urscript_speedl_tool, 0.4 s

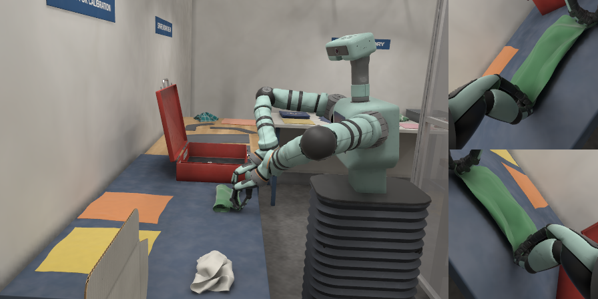R 82 511 1512, -7 100 -2, -98 -7 -18, 0, tips 13 37 103, 17 47 105, 4 45 104. L 74 508 1319, -7 100 2, 97 7 -24, 0, tips 13 -36 103, 18 -47 105, 3 -46 104. Base. Camera 528, 1 23 97, 100 -4 0

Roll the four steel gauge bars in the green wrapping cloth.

speedl(in_tool([-0.005, 0.003, -0.004, 0.03, -0.01, 0.00]), a=5) # right
rq_move(208) # right
set_thumb([-0.001, -0.020, 0.002]) # right
set_index([0.000, 0.014, 0.002]) # right
set_middle([0.000, 0.011, 0.001]) # right
speedl(in_tool([-0.003, 0.003, -0.004, -0.04, 0.00, 0.00]), a=5) # left
rq_move(201) # left
set_thumb([-0.002, 0.023, 0.005]) # left
set_index([0.000, -0.018, 0.004]) # left
set_middle([0.000, -0.012, 0.002]) # left
set_base([0.000, 0.000, 0.000])
